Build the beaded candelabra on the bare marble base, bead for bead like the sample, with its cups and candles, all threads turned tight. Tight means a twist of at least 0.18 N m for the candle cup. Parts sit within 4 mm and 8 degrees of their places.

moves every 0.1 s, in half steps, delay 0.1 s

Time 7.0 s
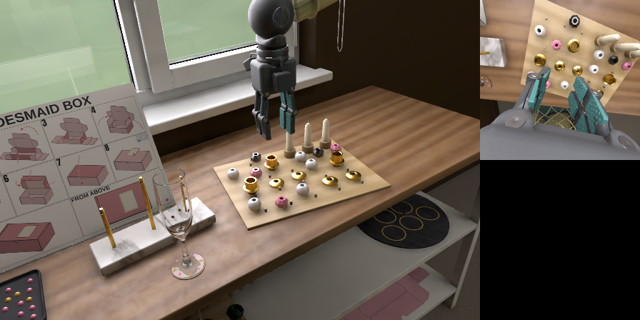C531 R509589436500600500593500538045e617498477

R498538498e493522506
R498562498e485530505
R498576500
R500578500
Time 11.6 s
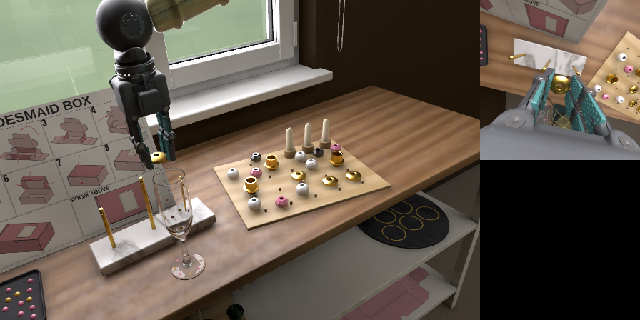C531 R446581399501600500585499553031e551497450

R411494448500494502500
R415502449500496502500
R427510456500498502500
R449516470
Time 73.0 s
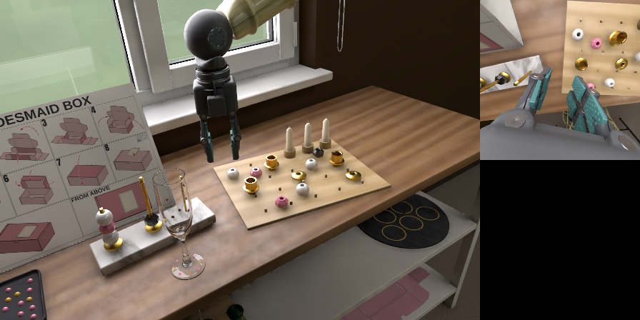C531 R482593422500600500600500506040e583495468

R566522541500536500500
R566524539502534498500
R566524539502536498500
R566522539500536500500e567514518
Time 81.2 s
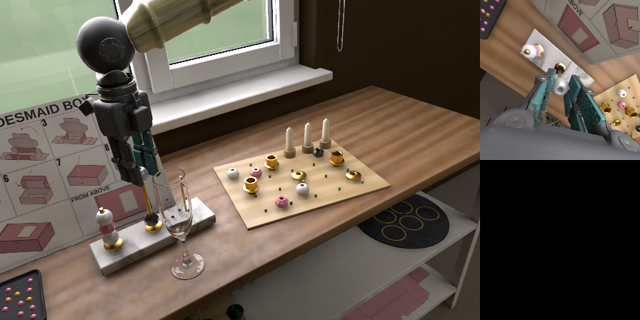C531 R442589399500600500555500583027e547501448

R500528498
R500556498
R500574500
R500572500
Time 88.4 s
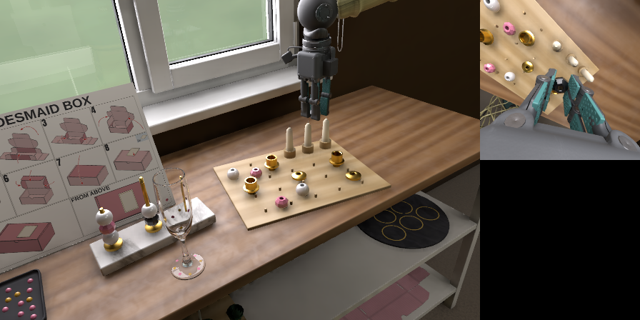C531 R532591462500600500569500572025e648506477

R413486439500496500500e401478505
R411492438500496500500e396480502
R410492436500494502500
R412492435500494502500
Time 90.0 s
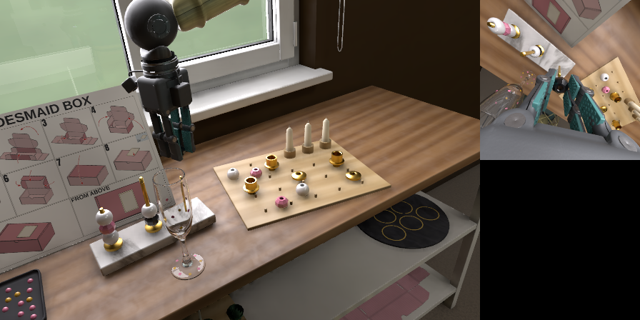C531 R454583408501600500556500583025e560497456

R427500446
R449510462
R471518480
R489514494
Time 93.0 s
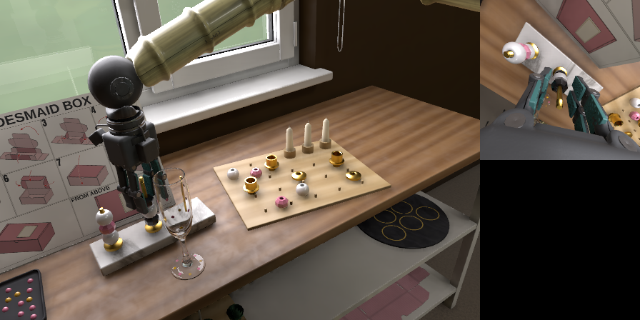C531 R442603398500600500556500583040e545509449

R500454498
R500428500502496500500
R505416503502490500500
R512424510500486500500
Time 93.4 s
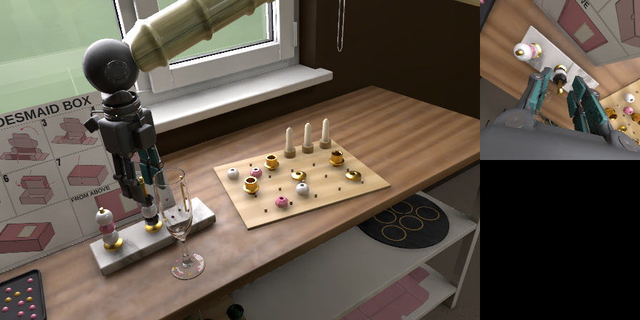C531 R442594398500600500555500584040e546504448

R523444520500484500500
R538474533500484500500
R553498544500482498500
R568518551498480498500
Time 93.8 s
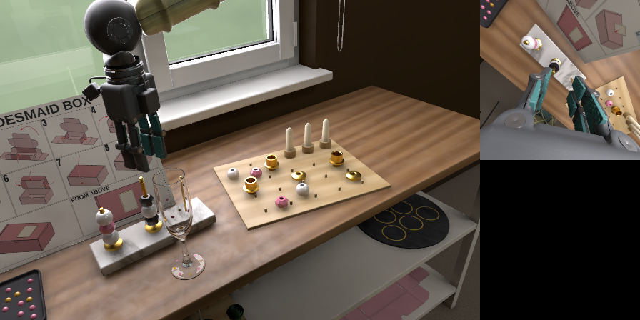C531 R447582403499600501545500589040e553498452

R579528552498478500500
R584534547500476500500
R586536539500476498500
R586538528500476498500
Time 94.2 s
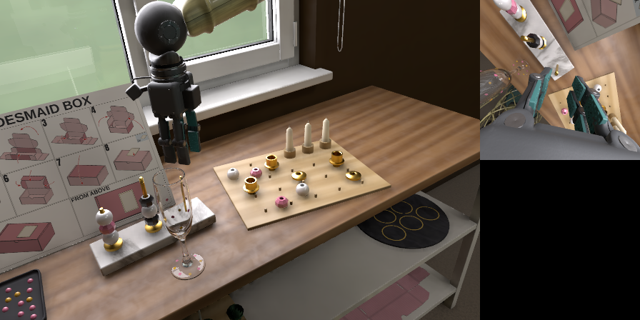C531 R466588414499600500527500596040e573501465

R589540522500476498500
R591542515500476500500
R592546507500476500500
R591548497502476498500
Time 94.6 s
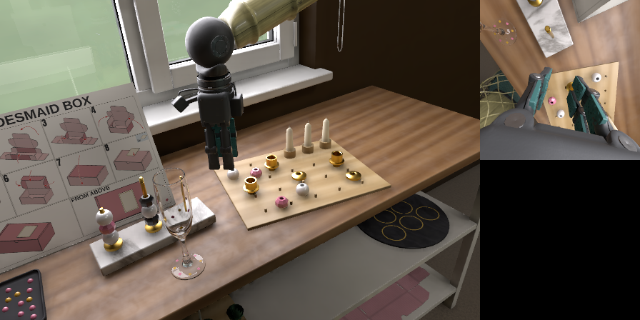C531 R483596419499600500511500599040e585504471

R588548491500476498500
R581546487500482498500e551528520
R573546486500490498500e545526517
R551540489
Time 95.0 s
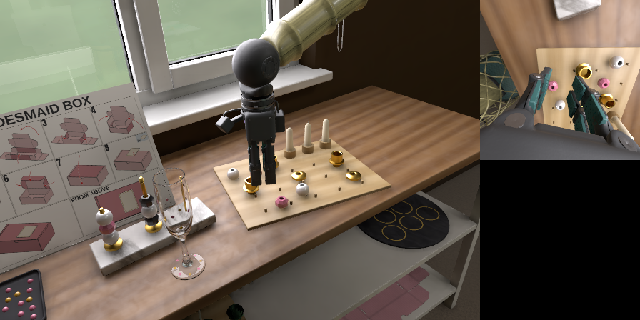C531 R504608417500600500493500600040e601510477

R529530494
R512516497
hold
hold
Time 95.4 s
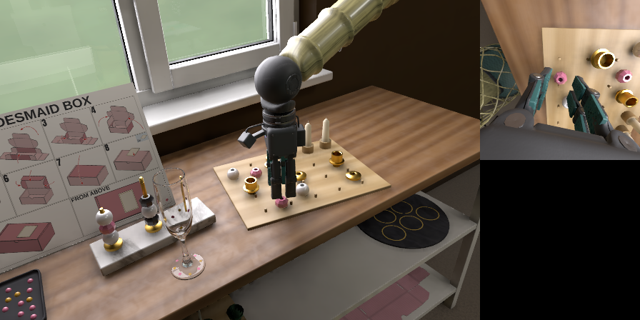C531 R510614416500600500493500600040e603512477

R500498498
hold
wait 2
R500522500
R498544500
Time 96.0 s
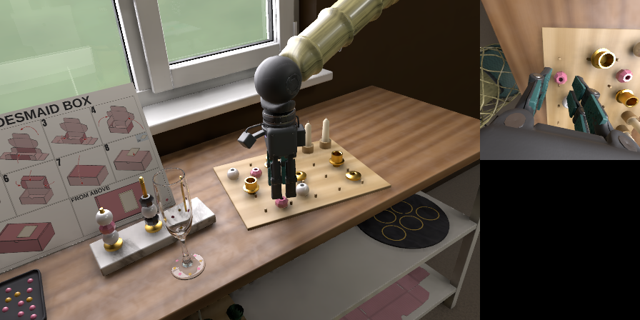C531 R510614416500600500493500600040e603512477

R498546500
R500534500
R502516498
hold
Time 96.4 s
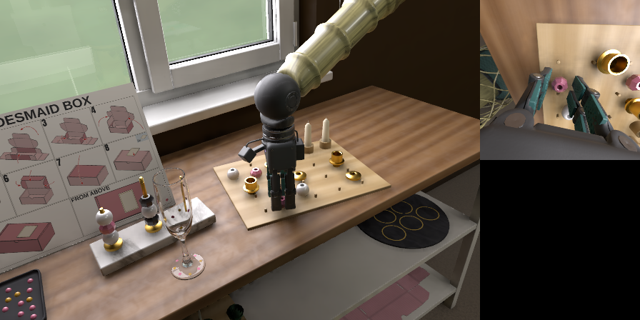C531 R510623416500600500493500600040e600516477

hold
R500500500500500500474
hold
hold
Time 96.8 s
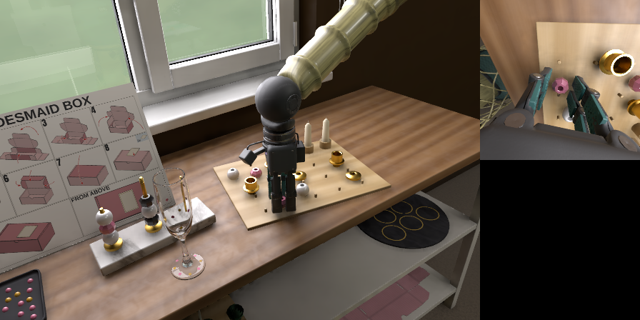C531 R510623416500600500493500600038e600516477

hold
hold
hold
R496480499e502496500
R488458501500502500500e502484498
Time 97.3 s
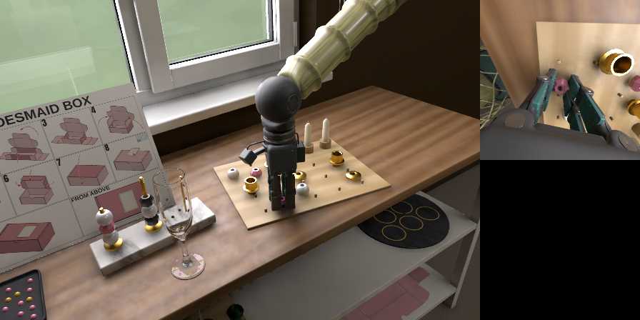C531 R510623416500600500493500600024e600516478

R468446503500510500500e490474494
R447448503500518500500e473474489
R433450504500526500500e460478486
R429456505502532500500
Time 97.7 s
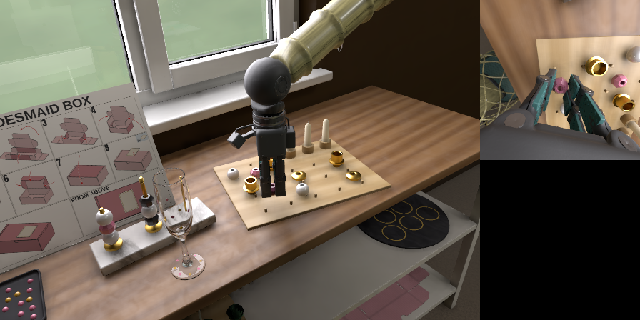C531 R503613416500600500500500600024e598512476

R429458505502534500500
R427458504500534502500
R427460502500534502500
R428460499500534500500
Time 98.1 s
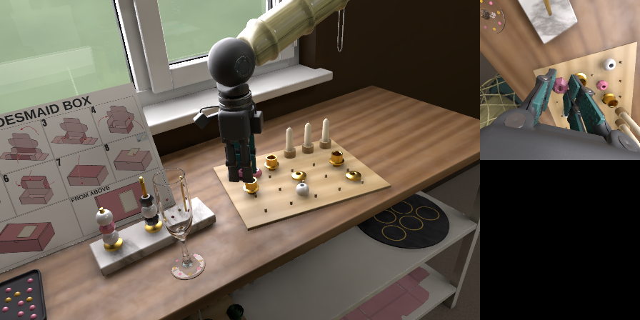C531 R488603418500600500525500597024e587507472

R427460495500534500500
R427460493500534502500
R428462489502534502500
R429462483502534502500
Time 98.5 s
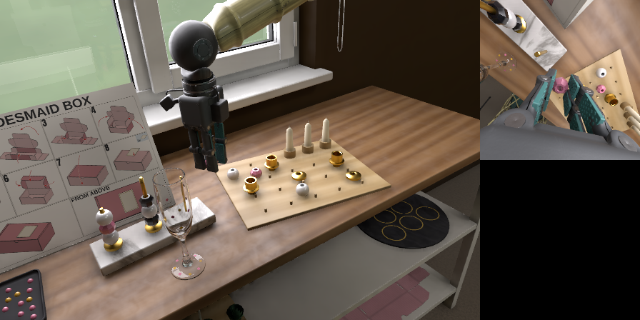C531 R472594417500600500549500587024e575503467

R427464477500534502500
R430468470500534500500
R434472461500534500500
R436476452500532502500
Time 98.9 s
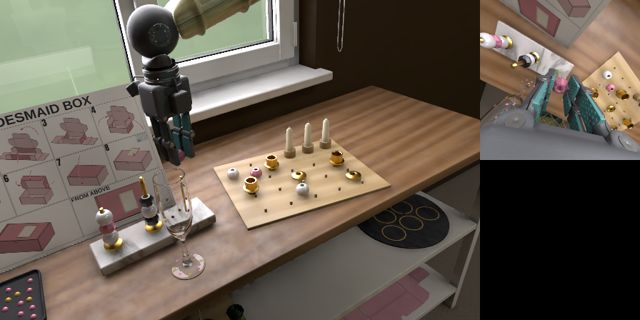C531 R454586411501600500573500569024e559499456

R445484446500524502500
R456492448500514502500
R472506463500506502500
R483518479
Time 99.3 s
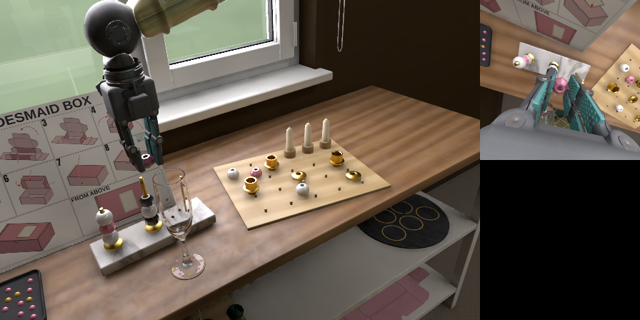C531 R443583400500600500582500557024e548498448

R494516491500500500500
hold
hold
hold
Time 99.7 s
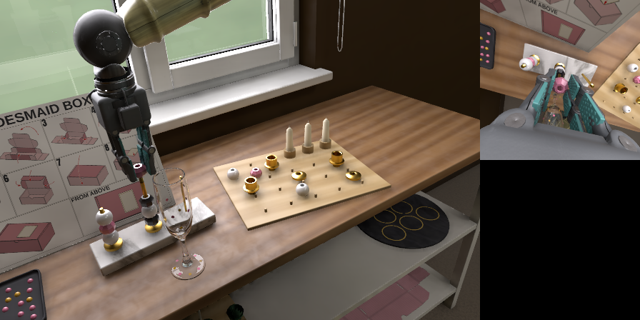C531 R442586399500600500583500556024e547499448

hold
hold
R500502498
R502506498
R502510498
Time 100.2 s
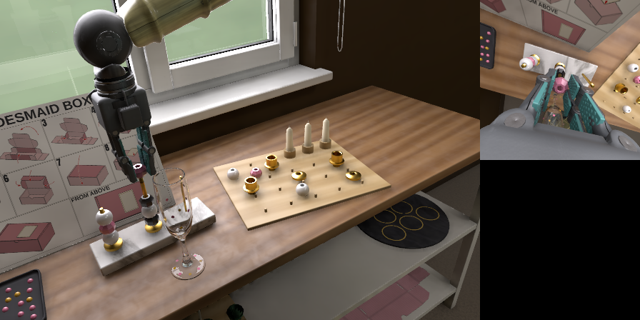C531 R442586398500600500583500556024e547499448

R500510500
R500510500
R500508498
hold
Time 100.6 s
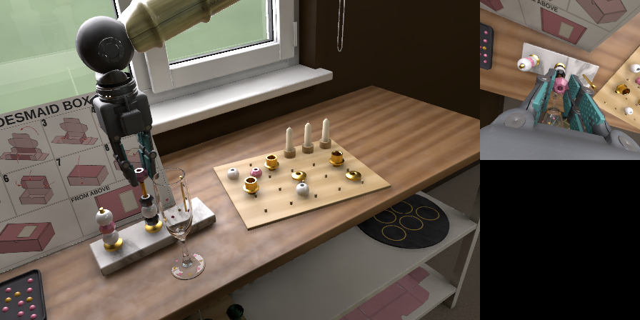C531 R442589398500600500583500556024e546500448

hold
R502502500
R502520500
R500540500
R500542500
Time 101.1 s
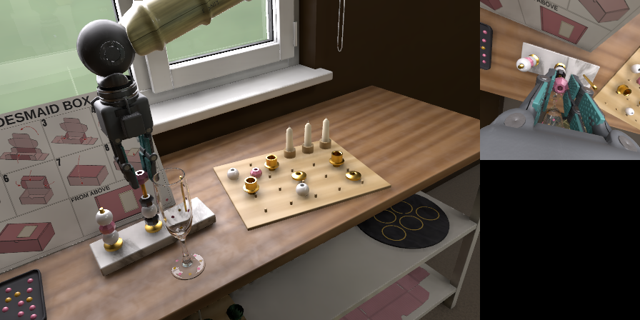C531 R442590398500600500583500556024e546501448

R500534500500500500515
R500516500
hold
hold
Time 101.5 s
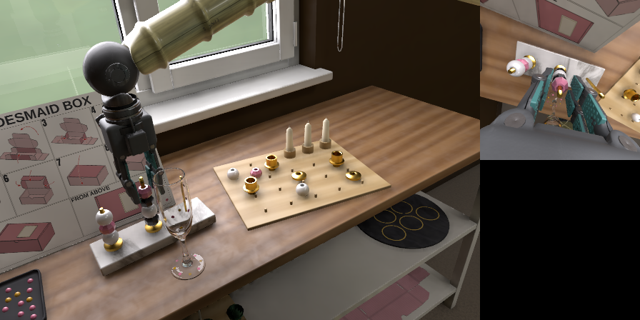C531 R442598398500600500583500556040e545505448

hold
hold
R500476500
R502452500
R509436504
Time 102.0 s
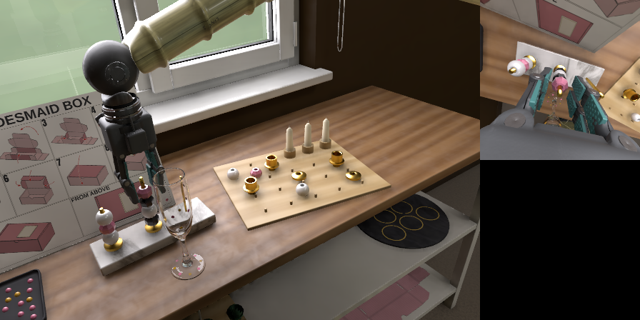C531 R442596399500600500583500556040e545504448

R521438510500502500500
R539460520
R558488532500504500500
R574512541
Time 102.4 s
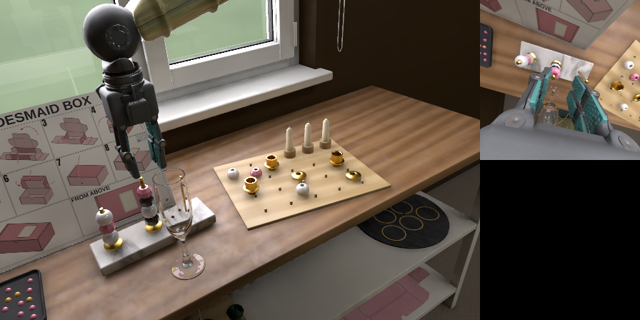C531 R448584402500600501583500555040e555496453

R584526547500504498505
R591536550500506498500
R591536550498506500500e585514551
R593534549500504498500e586518549
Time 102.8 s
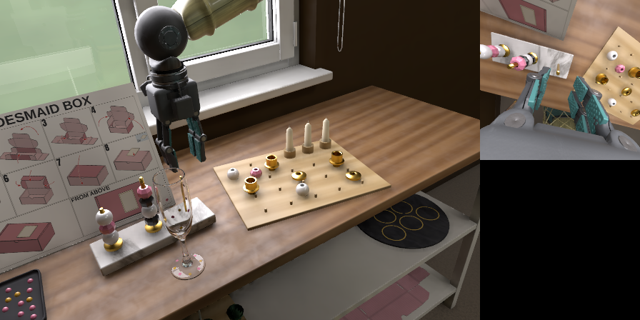C531 R467590412499600501585500552045e573498464

R593534549500504498500
R591536550500506498500
R588534548500506498500
R590534548500504498500
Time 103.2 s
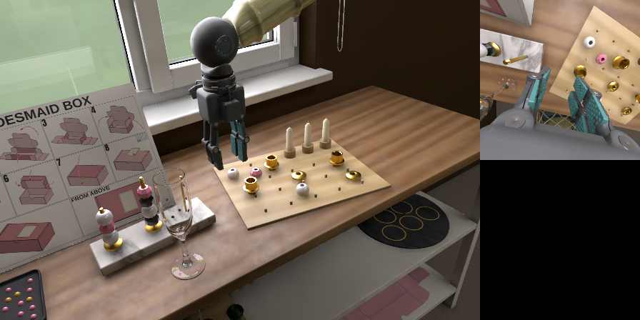C531 R485597422499600500587500549045e587500471

R593534549500504500500
R591534550500506500500
R588534548
R585534545502504498500e592526517
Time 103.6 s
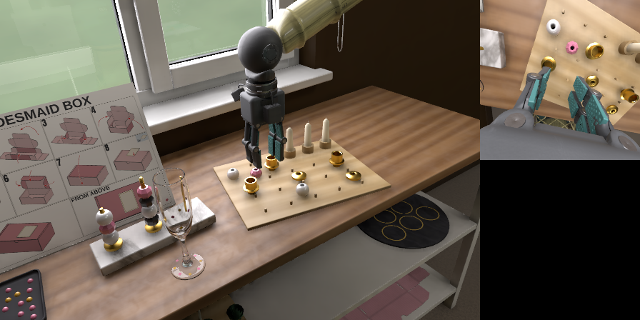C531 R507605434499600500589501545045e613505478

R577532543
R556530531
R532526516
R511516506
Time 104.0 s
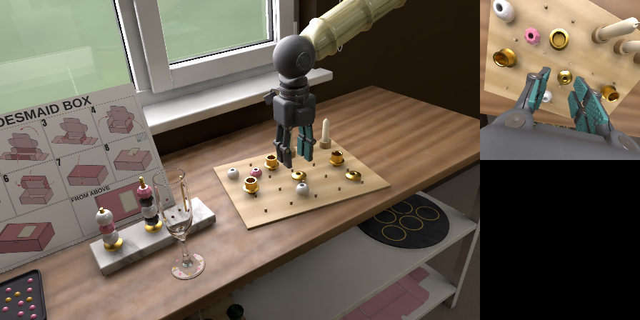C531 R522612442499600500590500544045e627510480

hold
hold
hold
hold
hold
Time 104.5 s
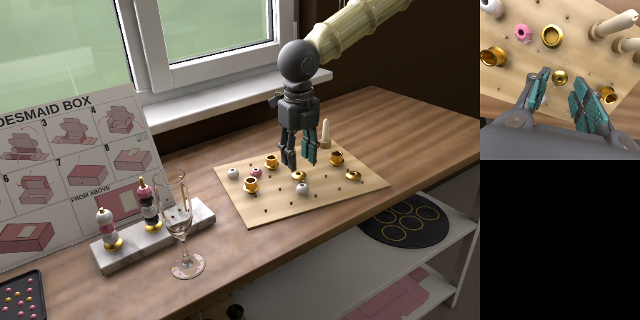C531 R523614443500600501590500544045e627510480

hold
R502522498
R502546498
R500550500
R500536500
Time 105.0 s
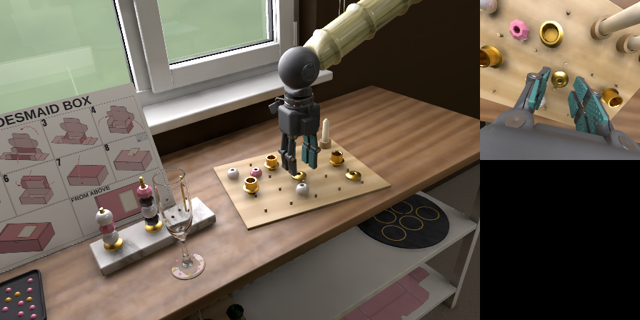C531 R523620443500600501590500544045e625513480

R500518498
R500504498
hold
R500500500500500500475
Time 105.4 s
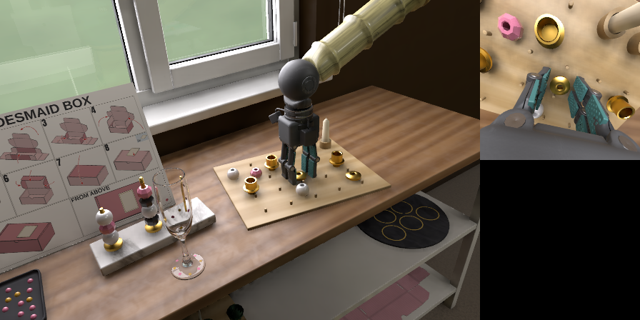C531 R523624442500600501590500544045e624514480

hold
hold
hold
hold
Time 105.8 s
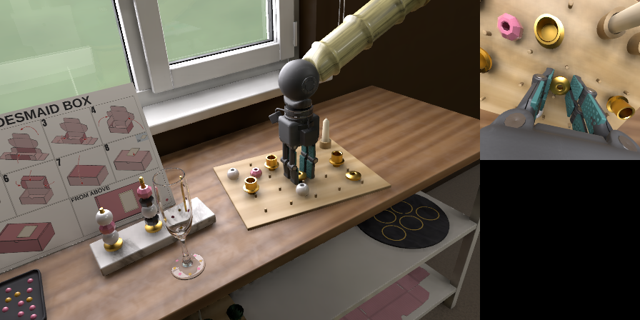C531 R523624442500600500590500544033e624514480

hold
R495480497
R488458492
R467448481
R444450467500498500500e447480493
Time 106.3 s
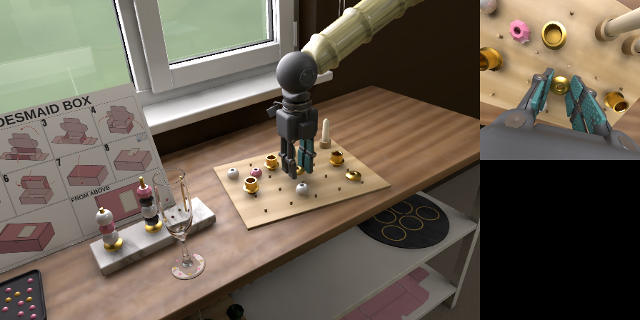C531 R521618441500600501590500544033e624512480

R424454459500496500500e426482489
R416458455500496500500
R414460451500496500500
R412458454500494500500
